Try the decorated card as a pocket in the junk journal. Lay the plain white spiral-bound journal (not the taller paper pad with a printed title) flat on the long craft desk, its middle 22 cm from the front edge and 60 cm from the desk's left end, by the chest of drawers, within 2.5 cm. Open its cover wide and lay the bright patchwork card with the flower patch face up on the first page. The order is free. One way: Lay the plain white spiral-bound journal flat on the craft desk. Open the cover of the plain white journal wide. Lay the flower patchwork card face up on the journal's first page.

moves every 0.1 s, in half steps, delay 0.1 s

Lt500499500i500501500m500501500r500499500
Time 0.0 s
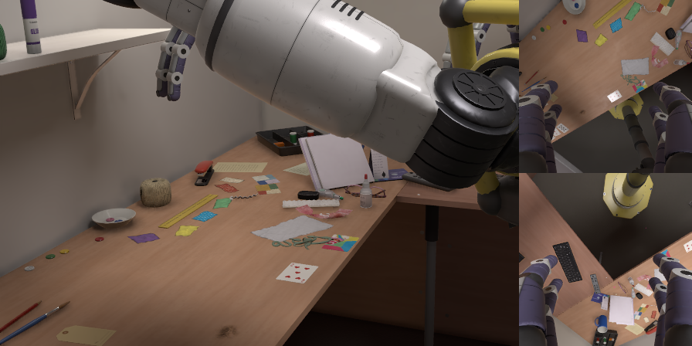C517 R635563659500600500414500450202t529383735i529616735m471616735r471384735e752469655 L477560623500600500586500551202t529617735i529383735m471383735r471617735e456496508

R509500504e510514508 L506502506501500502500t500488500i500512500m500512500r500488500
R525500510e527536521 L511508514504500502500
R551502520e551570536 L526516531507502503500t500490500i500511500m500511500r500489500
R573502530e574584531 L540524545510502505500t500495500i500504500m500504500r500496500
R589502536 L555530560513502509500t500504501i500503501m500503501r500497501
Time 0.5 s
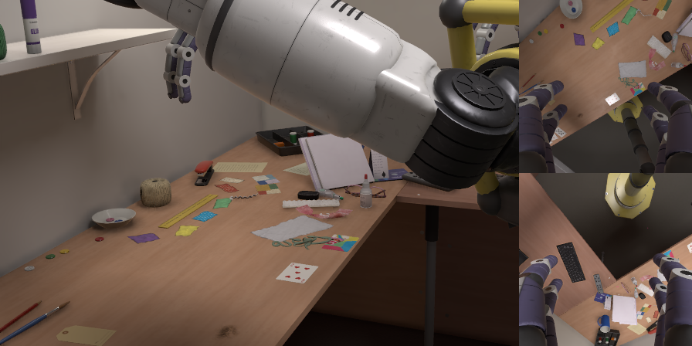C517 R644563663499600500414500449202t529383735i529616735m471616735r471384735e763481661 L482564629498600504587500550179t529602735i529398735m471397735r471602735e457496511

R596500536e585582508 L563534569516502511500t500496502i500515503m500515503r500485503
R596500536e580586506 L567540576518504510500t500499500i500500499m500500499r500500499
R593502538 L566542579520504509500t500491500i500510501m500510501r500490501
R577502532 L568544578520504509500t500502498i500494498m500494498r500506498
R556500521 L570540577521504510500t500501499i500495499m500495499r500505499e527498547
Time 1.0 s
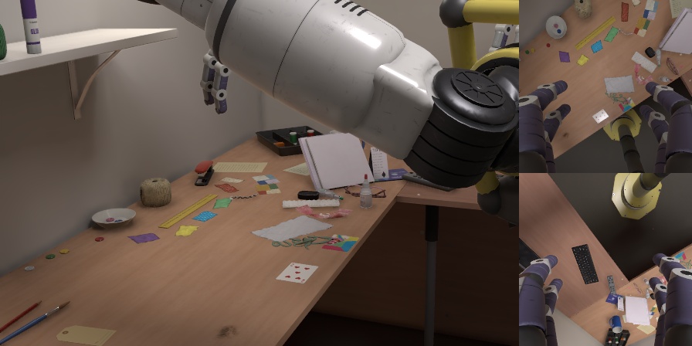C517 R668563672498600499414498449202t529383735i529616735m471616735r471384735e785503660 L499574649488598518588502548167t529599736i529406736m471406736r471594736e463496525

R531500511 L568540578521504510500t500503499e530496547
L566544579521504508500e530502552
L568544578521504508500
L567544576523504509500
L567540576523504509500
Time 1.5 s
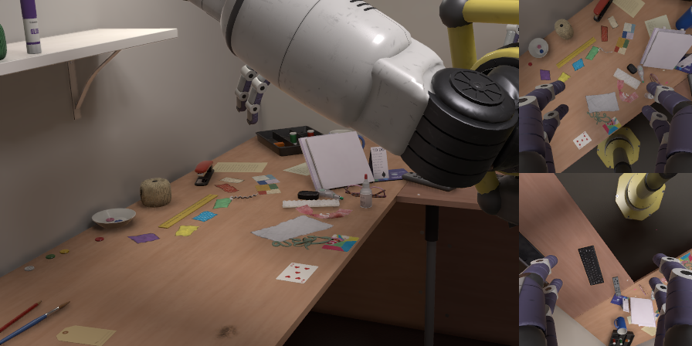C517 R672563673500600500414500450202t529383735i529616735m471616735r471384735e787505660 L516585671479592534588503547176t529601735i529399735m471399735r471601735e474496541

L568540578521504510500
L567544580521506510500e550510561
L566544579521506510500e552512560
L567542576523504509500e555516560
L568542578523504509500e557522561
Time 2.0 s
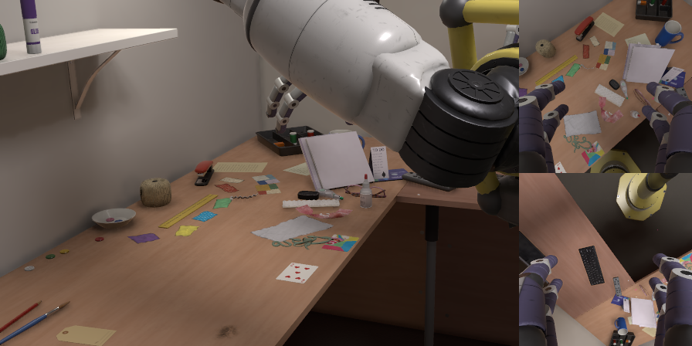C517 R672563673500600500414500450202t529383735i529616735m471616735r471384735e786504660 L534596692472583548589504545176t529601735i529399735m471399735r471601735e489499559

L569544579521506510500e564526564
L566542579521506510500
L565542577521504510500
L561546575520504509500
L553550573519504507500
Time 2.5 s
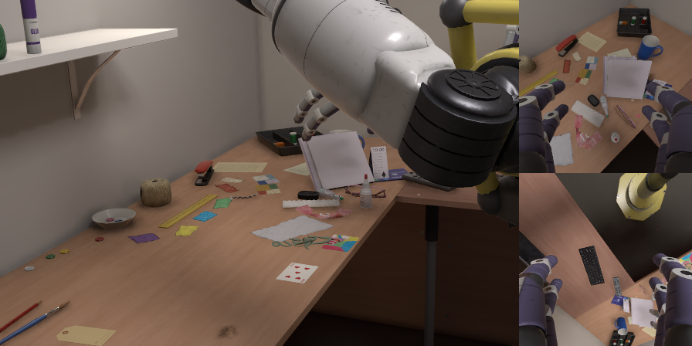C517 R672563674500600500414500450202t529383735i529616735m471616735r471384735e786504660 L551607714466572561590506543177t529601735i529399735m471399735r471601735e508508577

R500500500 L543558568515504505500
L532560558510504505500
L520556547e534546528
L512546535e527534521
L505530523504502500500
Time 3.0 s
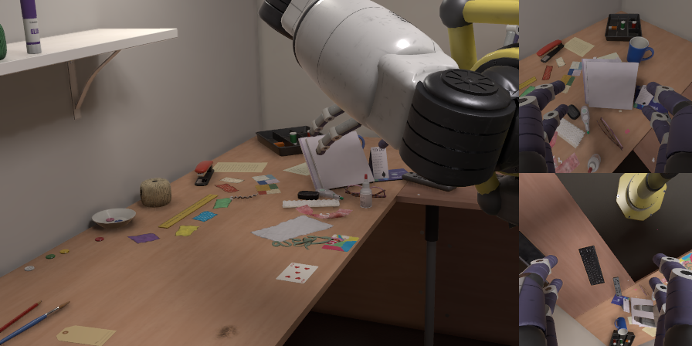C517 R672563674500600500414500450202t529383735i529616735m471616735r471384735e787504660 L559621728465567565590506542177t529601735i529399735m471399735r471601735e521522587

L501516513
hold
hold
hold
L498500501
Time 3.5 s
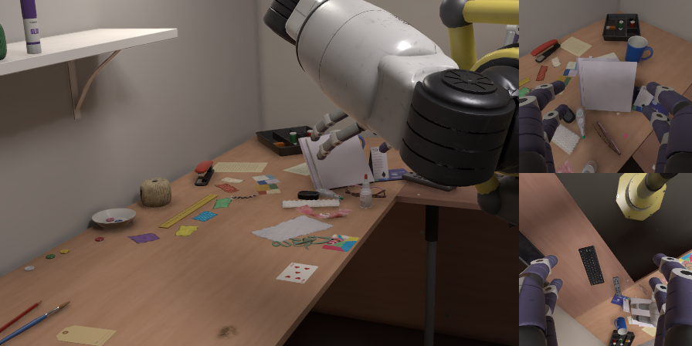C517 R672563673500600500414500450202t529383735i529616735m471616735r471384735e787505660 L560623730465566566591505542177t529601735i529399735m471399735r471601735e521523588

L495508508
L492516517
L489528531
L485536540
L483540541
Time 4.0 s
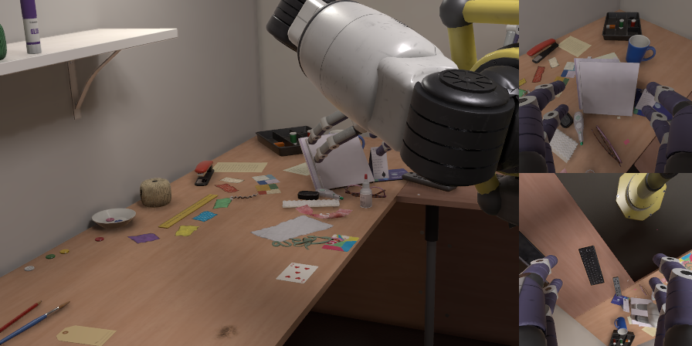C517 R672563673500600500414500450202t529383735i529616735m471616735r471384735e787504660 L557629736465567566591506542177t529601735i529399735m471399735r471601735e524530590

L486536537
L488530529
L493522523
L492516517503502501500
L492512514
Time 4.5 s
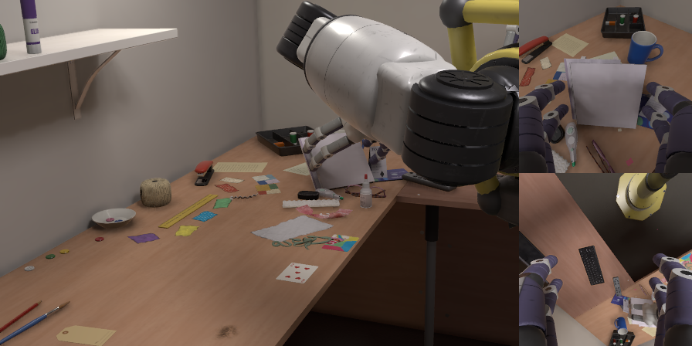C517 R672563674500600500414500450202t529383735i529616735m471616735r471384735e787504660 L554636743465567566591506542176t530601735i529399735m471399735r471601735e527538593

L495512510r500501500
L499510510e497520499
Le490526499
R500500500 L497502502
hold
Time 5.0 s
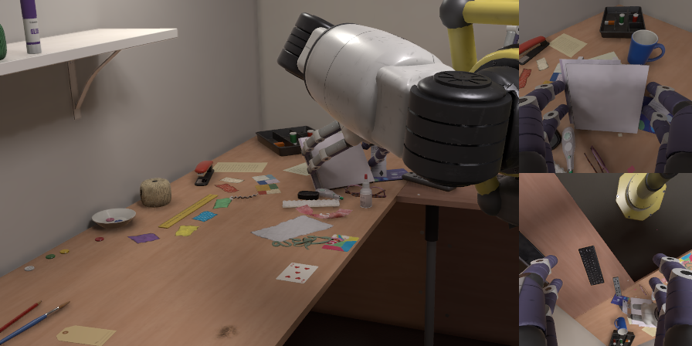C517 R672563674500600500414500450202t529383735i529616735m471616735r471384735e787505660 L553638745466566566591506541177t530602735i529399735m471399735r471602735e527543593

hold
hold
L500500500
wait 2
L499502503t500494500i500504500m500504500r500496500
L499502503502500499500
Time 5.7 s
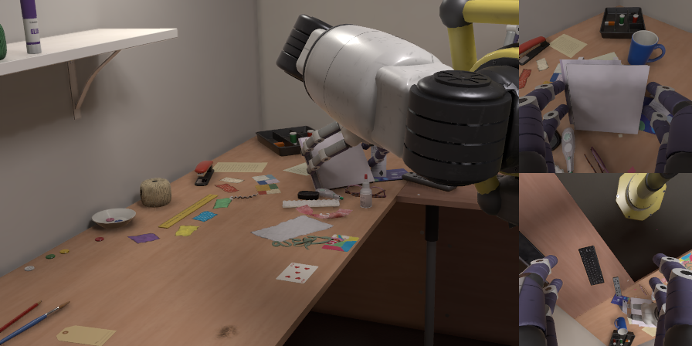C517 R672563674500600500414500450202t529383735i529616735m471616735r471384735e787505660 L553638746466566567591506541174t530600735i529400735m471400735r471601735e527543593

Li500504500m500504500r500496500
Lt500498500i500504500m500504500r500496500
L500498500500502500500i500504500m500504500r500496500
Lt500498500i500504500m500504500r500496500
Lt500497500i500499500m500499500r500496500
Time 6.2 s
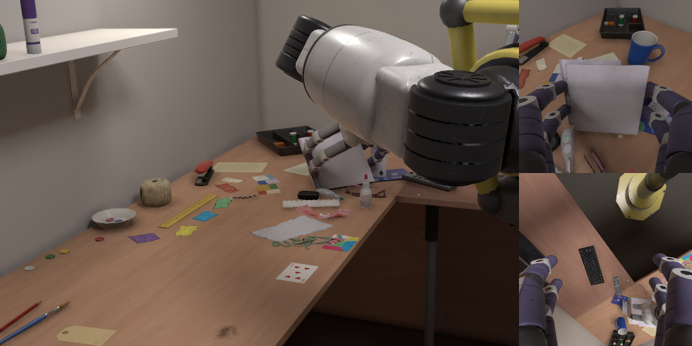C517 R672563674500600500414500450202t529383735i529616735m471616735r471384735e787505660 L553638746466566567591505541164t530595735i529406735m471406735r471595735e526543593

Lt500499500i500502500m500502500r500497500
Lt500496501i500509501m500509501r500492501
Lt500493502i500516502m500516502r500487502
L500500500t500492501i500516502m500516502r500486502
Li500514502r500485502
Lm500514502
Lt500492501
Lt500489501i500517502m500517502r500482502
Lt500483502i500527502m500527502r500472502
Lt500482502i500528502m500528502r500471502
Lm500529502
L502498499i500529501
L502494496503500501500
L501488494504500502500
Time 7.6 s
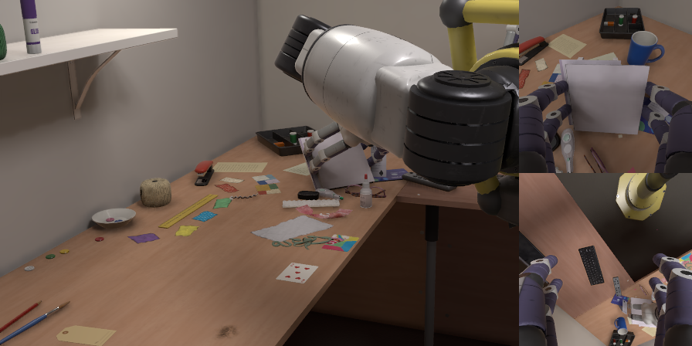C517 R672564674500600500414500450202t529383735i529616735m471616735r471384735e787505660 L553638746467566568591504541159t530593735i529408735m471408735r471593735e525543593

L502480492504500502500
L505474490506500501500
L508462486507500503500
L505454482507500503500
L504446483504500502500
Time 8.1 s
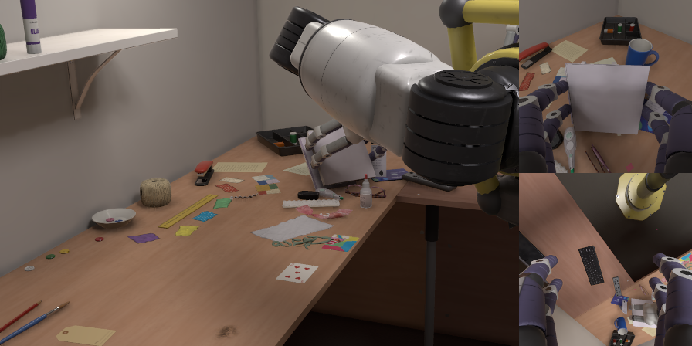C517 R672564674500600500414500450202t529383735i529616735m471616735r471384735e787505660 L555631743465561571591504541159t530593735i529408735m471408735r471593735e522536591

L505444485504498502500
L506442487
L505448490
L500456493500500500500
L501472494
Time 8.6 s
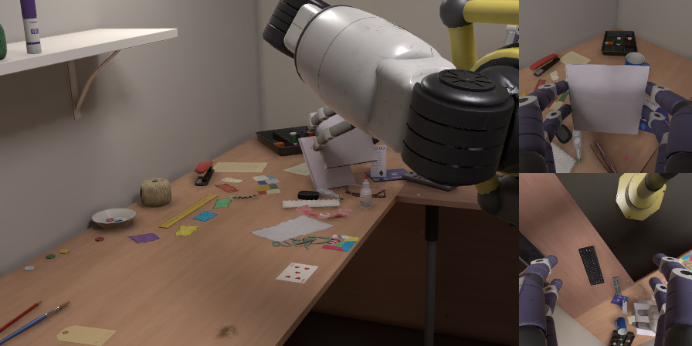C517 R672563674500600500414500450202t529383735i529616735m471616735r471384735e787505660 L556617739464558573591504541159t530593735i529408735m471408735r471593735e520528588

L501486497
hold
hold
hold
L497494492501498502500
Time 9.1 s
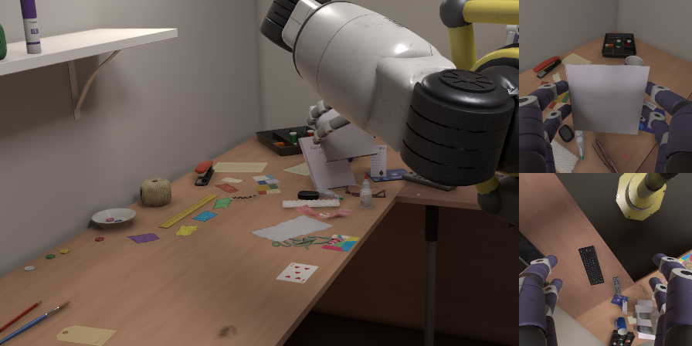C517 R672564674500600500414500450202t529383735i529616735m471616735r471384735e787505660 L556614739464559573591504541159t530593735i529408735m471408735r471593735e519527588

L495486482500496500500
L489480464502494499500
L480478449499490498500
L469482432499486498500
L461486420499484498500
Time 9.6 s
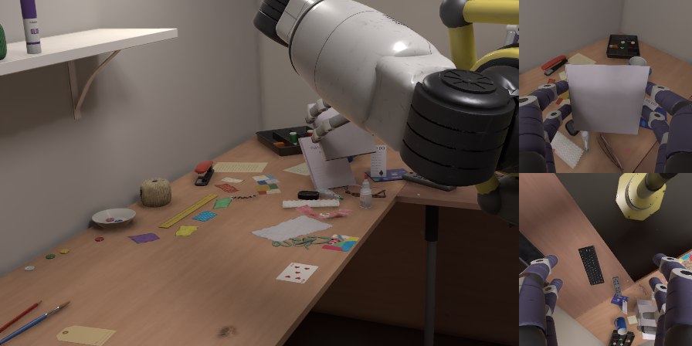C517 R672564674500600500414500450202t529383735i529616735m471616735r471384735e787505660 L552610730461558571589503546159t530593735i529408735m471408735r471593735e513521584

L453498411496480498500
L447504408496478498500
L446510407496476498500e468478475
L445512405496476498500e471478476
L446510407494476499500
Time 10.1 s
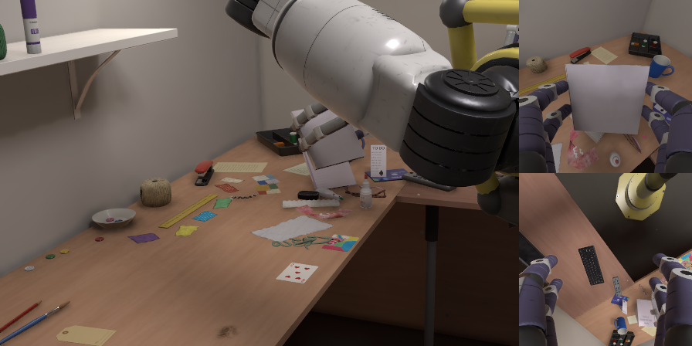C517 R672564674500600500414500450202t529383735i529616735m471616735r471384735e787505660 L539611705451559564580500561159t530593735i529408735m471408735r471593735e501514575

L444510408494476499500
L443512406494474499500
L442512404494474499500
L443514406492476495500e464490469
L444516408490480492500e457490461
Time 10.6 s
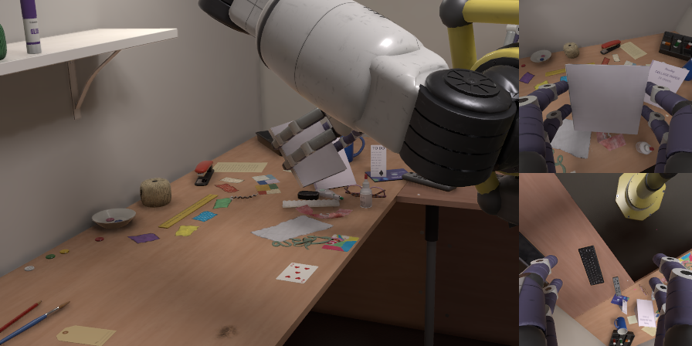C517 R672564674500600500414500450202t529383735i529616735m471616735r471384735e787505660 L525614680442561553567499574159t530593735i529408735m471408735r471593735e489512566

L441518407487482487500e442496449
L441520410485484484500e431504440
L438524409482486478500e422506426
L440528408481488474500e418510415
L438528409482490471500e416516404
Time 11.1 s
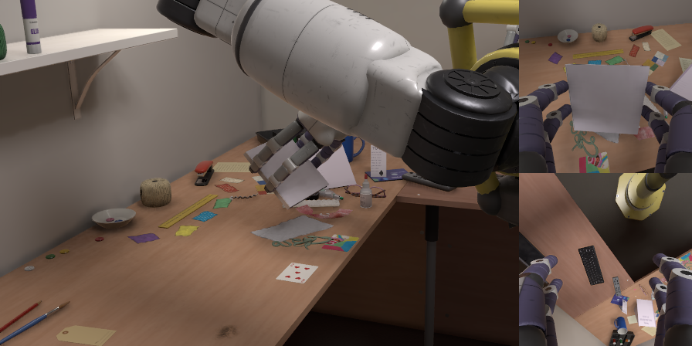C517 R672564674499600500414499450202t529383735i529616735m471616735r471384735e787505660 L509620655446575539557498582159t530593735i529408735m471408735r471593735e470513548

L438528409481490470500e420520399
L438530409479490471500e427524399
L439528411480492472500e433528398
L441530410482492471500e439532396
L438528409482490471500e445530395
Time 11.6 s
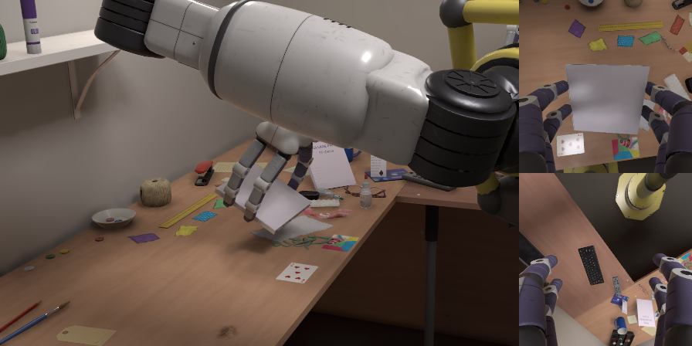C517 R672564674499600500414499450202t529383735i529616735m471616735r471384735e787505660 L494628630466591523551497586159t530593735i529408735m471408735r471593735e450520520

L440530413482490471500e454530397
L439530411482490471500
L440532408483492473500
L443530413484492475500
L448530417484492479500e479530418
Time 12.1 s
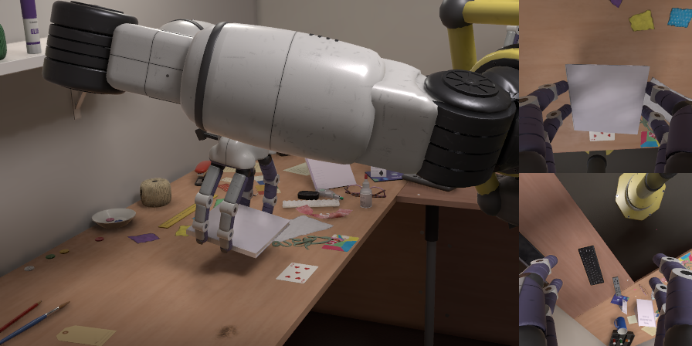C517 R672563673499600500414499450202t529383735i529616735m471616735r471384735e787505660 L480637606490599508544498590159t530593735i529408735m471408735r471593735e440530492

L451532419488494484500e485524424
L457532425492496491500e489520431
L463530431
L475528445
L481526455
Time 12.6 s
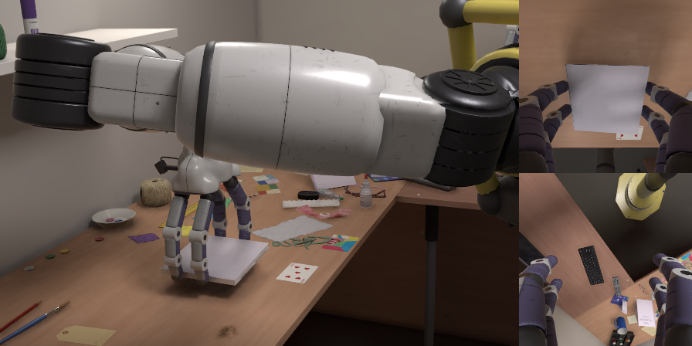C517 R672563674500600500414500450202t529383735i529616735m471616735r471384735e787505660 L469645586500600501541499591159t530593735i529408735m471408735r471593735e437536473

L486524471
L493522485
L498518494
L501514497
L500508500
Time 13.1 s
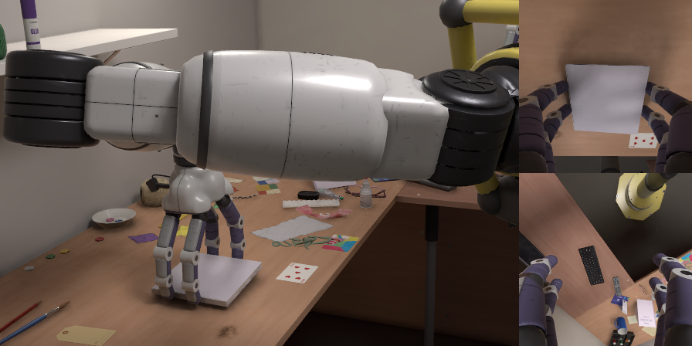C517 R672564674500600500414500450202t529383735i529616735m471616735r471384735e787505660 L466652580500600500541500591159t530593735i529408735m471408735r471593735e436539469

L500504500
hold
L500500500
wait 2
Lt500485501i500524502m500524501r500474502
Lt500491501i500517502m500516501r500482502
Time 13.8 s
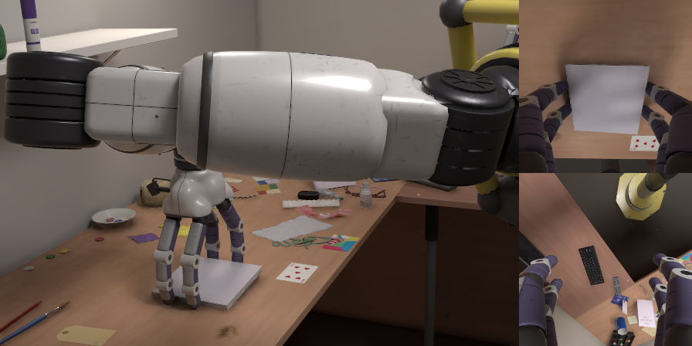C517 R672563674500600500414500450202t529383735i529616735m471616735r471384735e787505660 L466653580500600500541500591161t530594735i529408735m471408735r471594735e436539470

Lt500494501i500512502m500511501r500487502
Lt500497500i500508501m500508501r500490502
Lt500498500i500506501m500505501r500493501
Lt500499500i500504501m500503501r500494501
Lt500499500i500502500m500502500r500495500
Lm500502500r500497500
Lt500499500i500502500m500501500
Lt500501500i500502500r500498500
Li500501500
Lm500501500r500499500
hold
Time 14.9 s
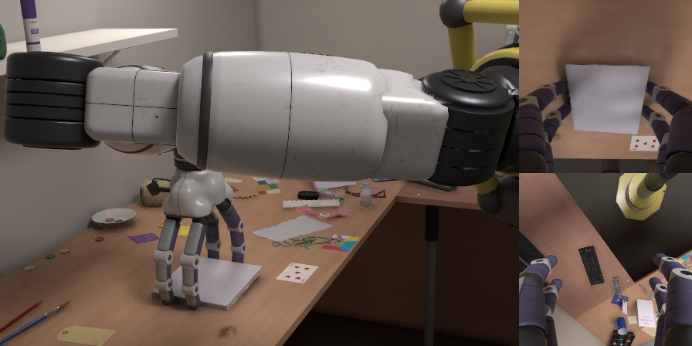C517 R672563674500600500414500450202t529383735i529616735m471616735r471384735e787505660 L466653580500600500541500591164t530596735i529407735m471406735r471595734e436539470

hold
L499500498
L498500497i500499500m500499500
L497500492i500498500m500498500r500501500
L497500492i500497500m500497500r500502500
L497496492494500502500
